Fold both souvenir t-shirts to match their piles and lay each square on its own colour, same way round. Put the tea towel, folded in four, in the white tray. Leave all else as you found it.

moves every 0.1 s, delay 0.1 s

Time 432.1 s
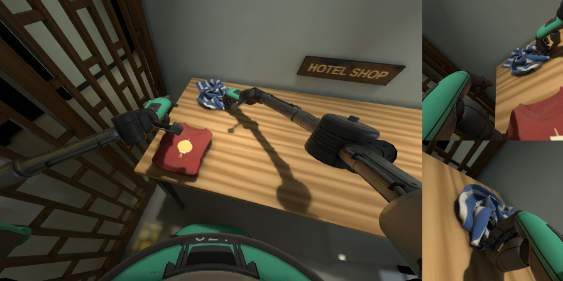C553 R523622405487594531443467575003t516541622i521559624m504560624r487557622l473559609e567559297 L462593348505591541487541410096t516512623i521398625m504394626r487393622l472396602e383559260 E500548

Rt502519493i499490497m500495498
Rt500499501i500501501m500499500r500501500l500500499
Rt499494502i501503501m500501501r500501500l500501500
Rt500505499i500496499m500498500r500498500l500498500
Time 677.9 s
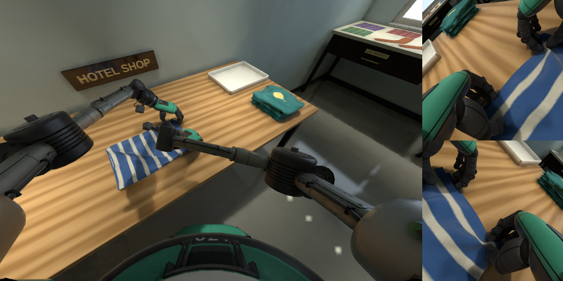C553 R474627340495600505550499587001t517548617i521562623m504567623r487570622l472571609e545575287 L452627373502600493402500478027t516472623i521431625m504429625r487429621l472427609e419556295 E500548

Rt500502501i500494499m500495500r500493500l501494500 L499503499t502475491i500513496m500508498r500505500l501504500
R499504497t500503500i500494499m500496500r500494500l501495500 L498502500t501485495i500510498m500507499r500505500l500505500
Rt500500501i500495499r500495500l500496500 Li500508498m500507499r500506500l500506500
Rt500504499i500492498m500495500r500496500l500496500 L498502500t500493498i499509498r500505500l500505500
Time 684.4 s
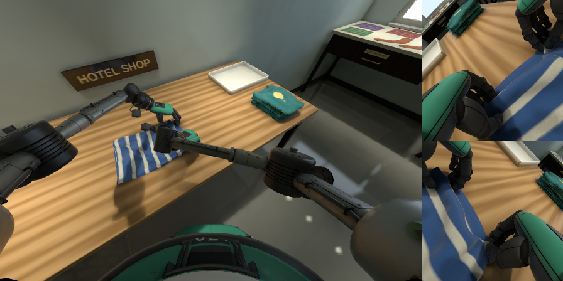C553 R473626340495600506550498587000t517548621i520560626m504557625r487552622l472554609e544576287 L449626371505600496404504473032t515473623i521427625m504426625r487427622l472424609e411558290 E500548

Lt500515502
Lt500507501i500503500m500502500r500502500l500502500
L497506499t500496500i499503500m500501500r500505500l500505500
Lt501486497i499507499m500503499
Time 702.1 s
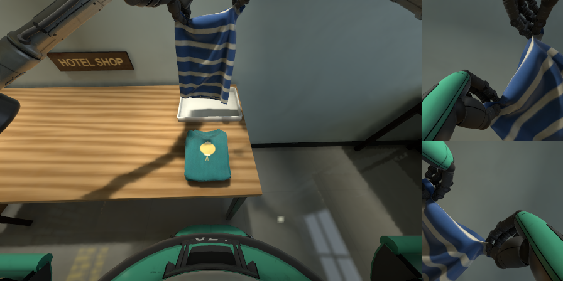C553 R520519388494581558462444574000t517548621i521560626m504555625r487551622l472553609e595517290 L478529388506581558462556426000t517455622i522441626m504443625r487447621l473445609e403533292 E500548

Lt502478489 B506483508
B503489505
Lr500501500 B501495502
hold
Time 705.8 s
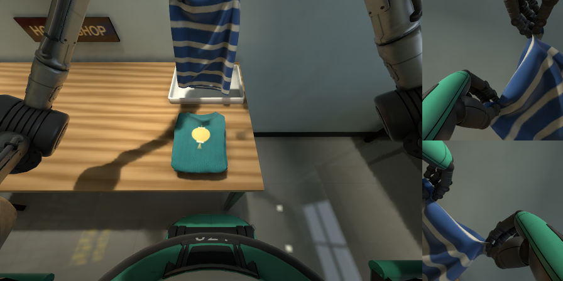C557 R520516381493581558462444574000t517548621i521560626m504555625r487551622l472553609e587541293 L478526380506582557462555426000t517454622i522441626m504443625r487448621l472446609e413551291 E500548

R500501500
hold
L501501501500499500500
R501500501499500500500 L501501500499499500500
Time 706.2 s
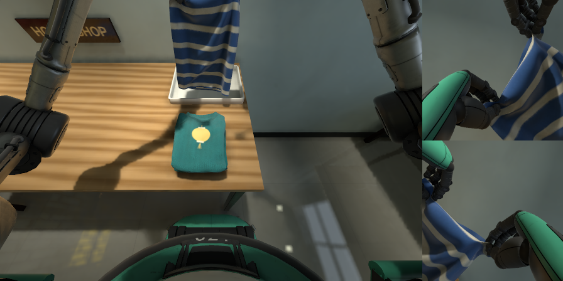C557 R520517381494581558462444574000t517548621i521560626m504555625r487551622l472553609e587541293 L478526380506582557463555425000t517454622i522441626m504443625r487448621l472446609e413551291 E500548

R502500502497499500500 L502500499498498500500
R502500503496497500500 L502501499496497500500
R503501504496497500500 L503502500495497500500
R503502505495497500500 L504501501495497500500
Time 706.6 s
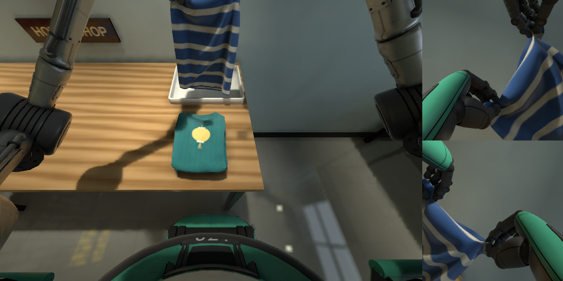C557 R520517382492584554460448575000t517548621i521560626m504555625r487551622l472553609e586539294 L479527380504584553466552421000t517454622i522441626m504443625r487448621l472446609e416550293 E500548

R503502505495497500500 L504501500496497500500
R502501504495497500500 L503501500496496500500
R502501504495497500500 L503501500495496500500
R502501504496497499500 L503501500495497500500
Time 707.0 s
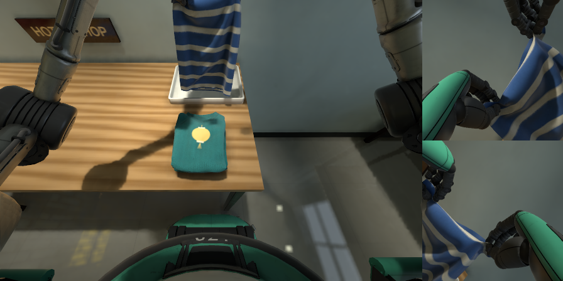C557 R521518384490588547456454577000t517548621i521560626m504555625r487551622l472553609e585537295 L481527380502588548470546416000t517454622i522441626m504443625r487448621l472446609e419547295 E500548

R502501505496497499500 L503502500496497500500
R503501505495497499500 L503501500496497499500
R502501504496497500500 L503501500496497499500
R501501503497498500500 L502501500497498500500
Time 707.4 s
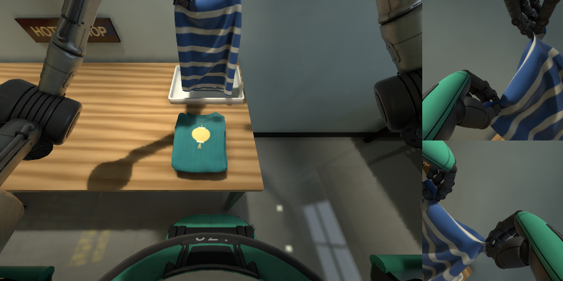C557 R522519386489591540452460578000t517548621i521560626m504555625r487551622l472553609e583535296 L482528380501591542474541413000t517454622i522441626m504443625r487448621l472446609e422546296 E500548

R501500502498499500500 L501500500498499500500
hold
hold
L500500500
R501502503501499500500 L501502503
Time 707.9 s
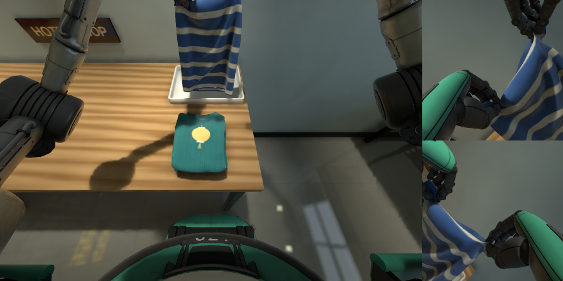C557 R522519386489592539452461578000t517548621i521560626m504555625r487551622l472553609e582535296 L482528380501591541475539412000t517454622i522441626m504443625r487448621l472446609e423545297 E500548

R502505507 L502505507501500500500
R502510510501500501500 L502510510
R501514510502500501500 L501515511502501500500
R501518507 L501518508
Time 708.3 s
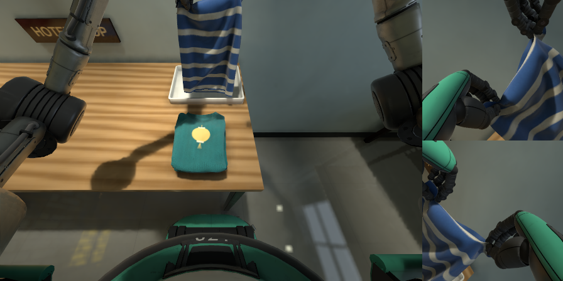C557 R523522389488591540451460577000t517548621i521560626m504555625r487551622l472553609e582537296 L483531384501591542475540412000t517454622i522441626m504443625r487448621l472446609e423547297 E500548

R501520504502501500500 L500520506502501501500
R500520504502502500500 L499519507502502501500
R499518506502503500500 L498519509502502500500
R498516508502503500500 L497517512502502500500
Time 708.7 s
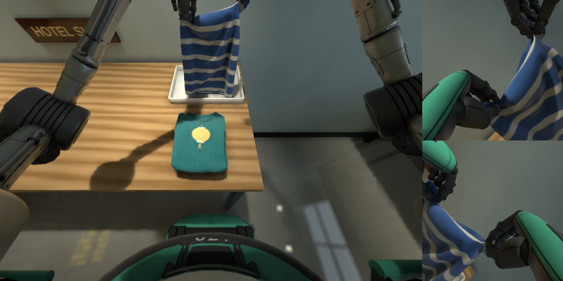C557 R523530392488590542453457577000t517548621i521560626m504555625r487551622l472553609e583542295 L483540387501590544472543414000t517454622i522441626m504443625r487448621l472446609e422551295 E500548

R497516510503502500500 L497516514503502500500
R498515512503502501500 L497514515503502500500
R498515512503502501500 L498515515503502500500
R498514512503502500500 L498514515503502500500
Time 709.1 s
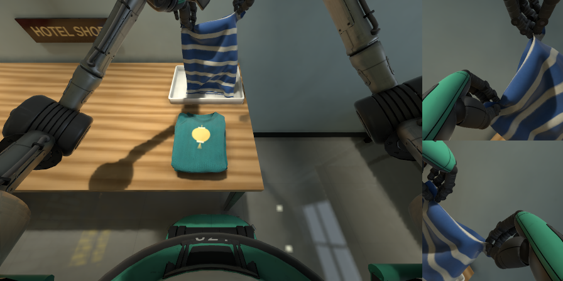C557 R522537397489588546456454577000t517548621i521560626m504555625r487551622l472553609e581545295 L482546393502588547470545416000t517454622i522441626m504443625r487448621l472446609e422554294 E500548

R498514513503502500500 L498514515503502501500
R498513513503501500500 L498514515504501500500
R499514513504501500500 L498514515504501500500
R499515513504502500500 L499515515504502500500
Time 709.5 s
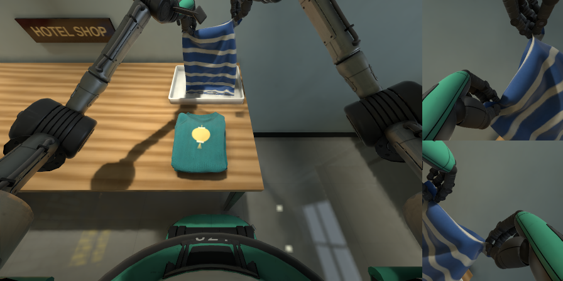C557 R522543402490586550457451576000t517548621i521560626m504555625r487551622l472553609e579548295 L481553400503586551468549419000t517454622i522441626m504443625r487448621l472446609e424556294 E500548

R499515513504502501500 L499514515504502500500
R499515513504501501500 L498515514504501500500
R499515512504501500500 L498514514504501500500
R498515512504502500500 L499515514504501500500
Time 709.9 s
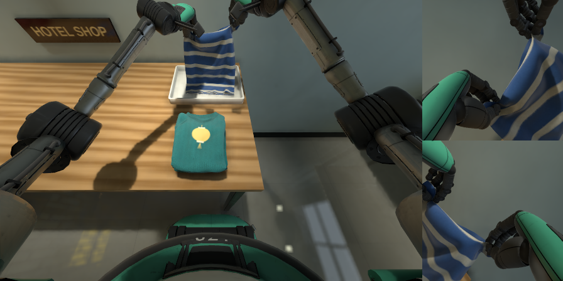C557 R521549408491583555459447574000t517548621i521560626m504555625r487551622l472553609e576550295 L480559407504583555466553423000t517454622i522441626m504443625r487448621l472446609e426557294 E500548

R499514512505502500500 L499515514505501500500
R499515512505501500500 L499516514505501500500
R499516512504501500500 L499516513504501500500
R499517511504501500500 L499517512504501500500
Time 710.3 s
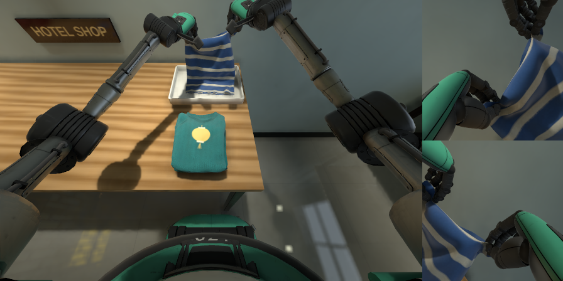C557 R521556414492580560460442571000t517548621i521560626m504555625r487551622l472553609e572553295 L480566413505580560464558427000t517454622i522441626m504443625r487448621l472446609e429558294 E500548

R499517511504501500500 L499517512504501500500
R499517510504501500500 L499518512504501500500
R500517510504501500500 L500516511504501500500
R500515507 L500514508
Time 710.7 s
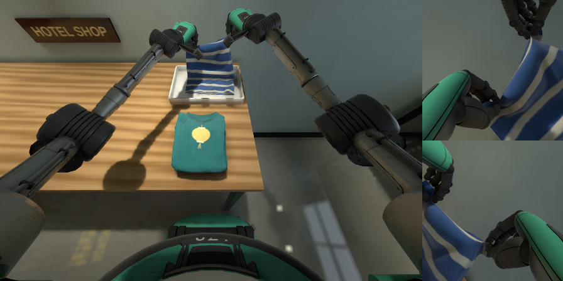C557 R520563419493576564461438569000t517548621i521560626m504555624r487551622l472553609e568555296 L480573419506576564463562431000t517454622i522441626m504443625r487448621l472446609e433558295 E500548

R500510505502501500500 L499510506502500500500
R500504502
hold
R500499500 L500499500
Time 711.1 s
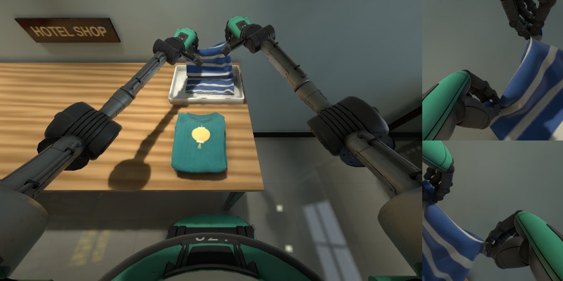C557 R520567421493575566462437568000t517548621i521560626m504555624r487551622l472553609e566555296 L480577421506575566463563432000t517454622i522441626m504443625r487448621l472446609e435558295 E500548

R500499500 L500500500
hold
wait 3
R500498500
hold
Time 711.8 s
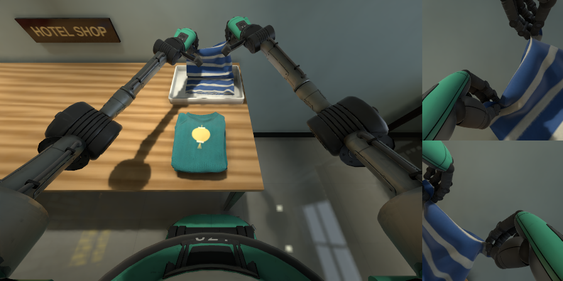C557 R520567421493575566462437568000t517548621i521560626m504555624r487551622l472553609e566555296 L480577421506575566463563432000t517454622i522441626m504443625r487448621l472446609e435558295 E500548

R500499500
hold
hold
R500498499 L500498500
Re505503502 Le495504502
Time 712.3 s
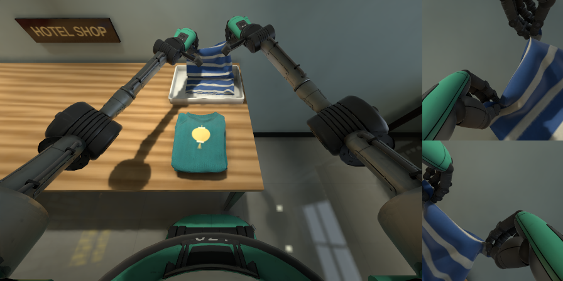C557 R520567421493575566462437567000t517548621i521560626m504555624r487551622l472553609e566555296 L480576421506575566463563432000t517454622i522441626m504443625r487448621l472446609e435558295 E500548

R501498500e508508504 L500498499e492510504
Re508515505 Le491517504
Re507517506 Le491518505
Re507517506 Le492518506
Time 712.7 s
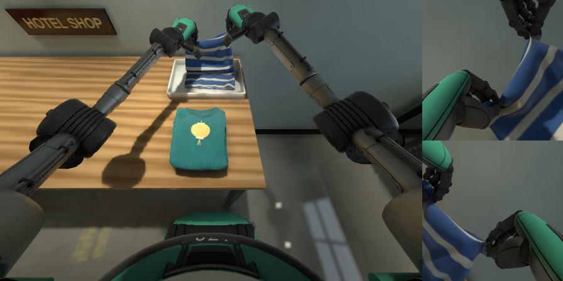C559 R520560418493575566462437568000t517548621i521560626m504555624r487551622l472553609e569553295 L480570418506575566463563432000t517454622i522441626m504443625r487448621l472446609e431557294 E500548

R500499499e506516506 L500498500e493517506
R500499499e505513505 L500498500e495513505
Re503509503 L500500500e497509503
hold
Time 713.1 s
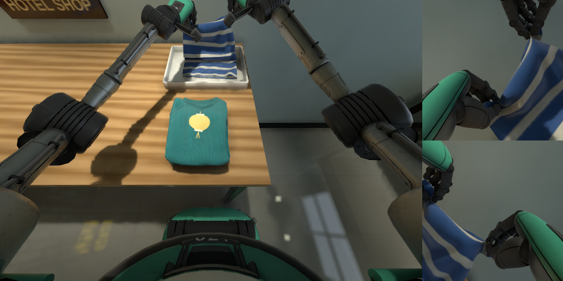C561 R520553415493575566462437568000t517548621i521560626m504555624r487551622l472553609e571552294 L480563415506575566463563432000t517454622i522441626m504443625r487448621l472446609e429556292 E500548

L500499499
hold
hold
hold
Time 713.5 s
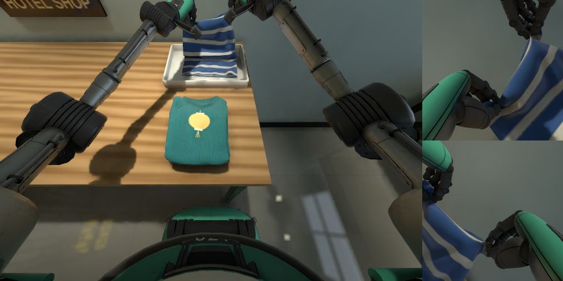C561 R520552415493575566462437567000t517548621i521560626m504555624r487551622l472553609e571552294 L480562415506575566463563432000t517454622i522441626m504443625r487448621l472446609e429556293 E500548

hold
hold
hold
R500497501 L500497501
R500495502 L499495502
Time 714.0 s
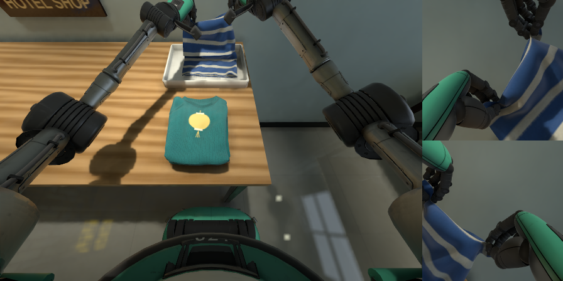C561 R520552415493575566462437568000t517548621i521560626m504555624r487551622l472553609e571551294 L480562415506575566463563432000t517454622i522441626m504443625r487448621l472446609e429556293 E500548

R500493503501500500500 L499491504501500500500
R500492504502500500500 L500490505502500500500
R500494507503500501500 L500492507503500501500
R500497509503500501500 L500496509503500501500
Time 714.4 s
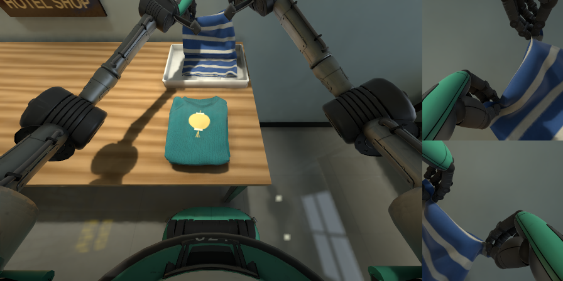C561 R521549417493573568462435566000t517548621i521560626m504555624r487551622l472553609e569550295 L479559417506573568463565434000t517454622i522441626m504443625r487448621l472446609e430553294 E500548

R499501509504500500500 L500500511503500500500
R499505509504500500500 L500504511504500500500
R500509508504500500500 L500507509504500500500
R500509507504500500500 L500509508504500500500
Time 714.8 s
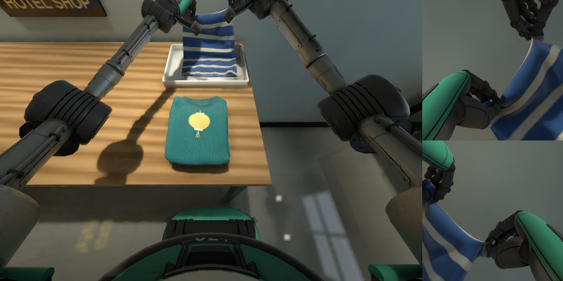C561 R520551421493569572462432562000t517548621i521560626m504554624r487551622l472553609e566549296 L480560422506570571462568437000t517454622i522441626m504443625r487448621l472446609e434551295 E500548

R500511506503501500500 L499510506504500500500
R500511504503501500500 L500511504503500500500
R500509502502500500500 L500509502
R500507501 L500507501501500500500
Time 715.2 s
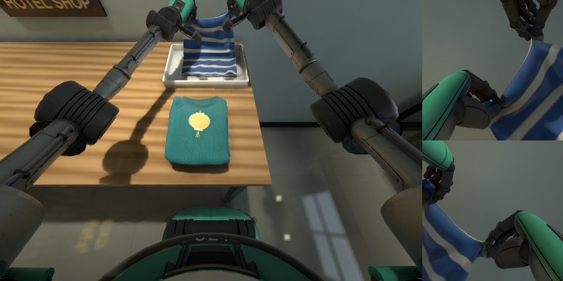C561 R520556423493567574463429560000t517548621i521560626m504554624r487551622l472553609e564551295 L479564424506567574462570440000t517454622i522441626m504443625r487448621l472446609e437552295 E500548

R500503500501500500500
hold
hold
hold
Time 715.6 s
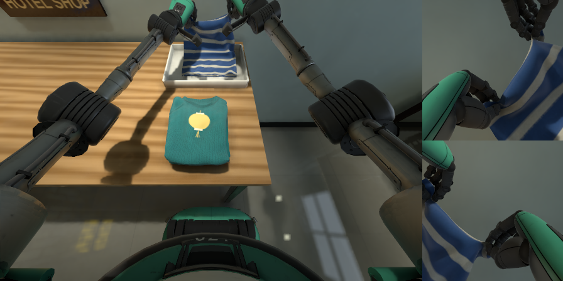C561 R520556424493566575463429559000t517548621i521560626m504554624r487551622l472553609e564551295 L479565424506566575462571440000t517454622i522441626m504443625r487448621l472446609e438553295 E500548

hold
R500500497498500500500 L500501497498500500500
R500500495496500500500 L500502495496499499500
R500501490493500500500 L500503492494499499500
R500502487491500500500 L500504489492500500500
R500503484491500500500 L500504487491500500500
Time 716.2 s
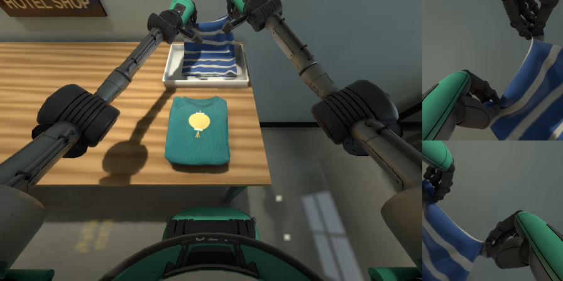C561 R520557421493571570463433565000t517548621i521560626m504554624r487551622l472553609e567552295 L480567422506571570463567435000t517454622i522441626m504443625r487448621l472446609e435554295 E500548

R501502483491500499500 L501503486491500500500
R500502481491499500500 L500502487491500500500
R500503481491499500500 L500502487492501500500
R500504481491500500500 L500502487492500500500
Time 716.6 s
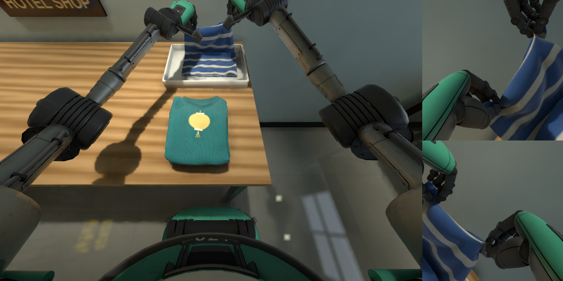C561 R520559413493580560462442572000t517548621i521560626m504554624r487551622l472553609e571553293 L480568416506580560463558427000t517454622i522441626m504443625r487448621l472446609e431554294 E500548

R500504481491500500500 L500503487491500500500
R500505481491500500500 L500504487491500500500
R501507482491500500500e510500498 L500505487491500500500
R500509483491500500500 L500506487491500500500e493497500
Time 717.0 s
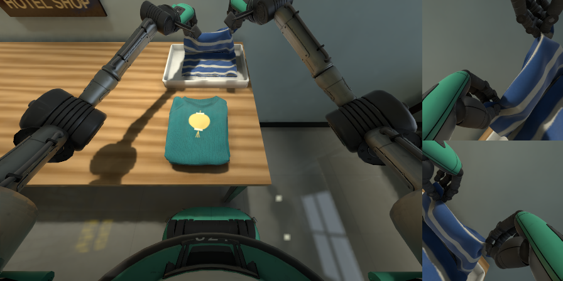C561 R520562405493587549462452579000t517548621i521560626m504554624r487551622l472553609e575554292 L480570410506586550463548421000t517454622i522441626m504443625r487448621l472446609e428555293 E500548

R500510484491500500500 L500506488491501500500
R500510484491500500500 L500506489491501500500
R501511485491500500500 L500508489491500500500
R500512486491500500500 L500507489491500500500
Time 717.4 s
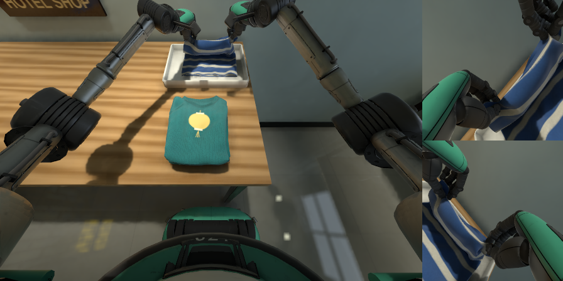C561 R520566397493592538463463585000t517548621i521560626m504554624r487551622l472553609e578555290 L480574405506592538463538415000t517454622i522441626m504443625r487448621l472446609e427554293 E500548

R500513487491500500500 L500508489491500500500
R500514487491499499500 L500508490492500500500
R500514487491499499500 L501509490492500500500
R500515488492500500500 L500509491491500500500
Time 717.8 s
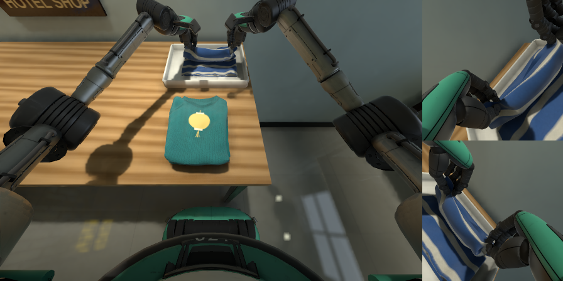C561 R521572391494596525462474589000t517548621i521560626m504554624r487551622l472553609e578556290 L480578400506596526463527411000t517454622i522441626m504443625r487448621l472446609e427554293 E500548

R500516490492500500500 L500509492491500500500
R500517492491500500500 L500509494491500500500
R500517493491500500500 L500510495492500500500
R500515495493500500500 L500508496494500500500
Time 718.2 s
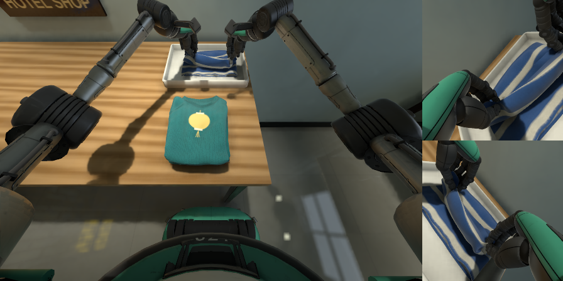C561 R520580387494599513462485591000t517548621i521560626m504554624r487551622l472553609e577557290 L480582396506599514463515408000t517454622i522441626m504443625r487448621l472446609e429552294 E500548

R500511497495500500500 L501505497495500500500
R500505498
L500500499
hold
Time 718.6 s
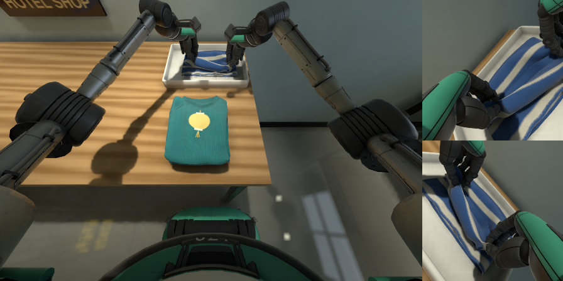C561 R521584385493600507462491592000t517548621i521560626m504554624r487551622l472553609e577557290 L480584395506599508463510408000t517454622i522441626m504443625r487448621l472446609e430552294 E500548

hold
hold
R500497500 L500497500
R500494501 L500495500
R499490502501500500500 L500492501
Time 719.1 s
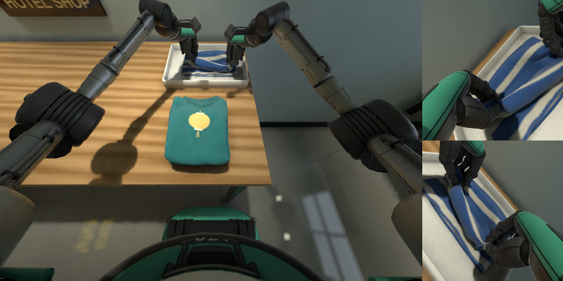C561 R521583385493600507462491592000t517548621i521560626m504554624r487551622l472553609e576557290 L480584395506599508463510408000t517454622i522441626m504443625r487448621l472446609e430552294 E500548

R499489503502500500500 L499491503501500500500
R500489505503500500500 L499491505502501500500
R500491508503500500500 L500494506503501500500
R500495510505500500500 L500497509505500499500
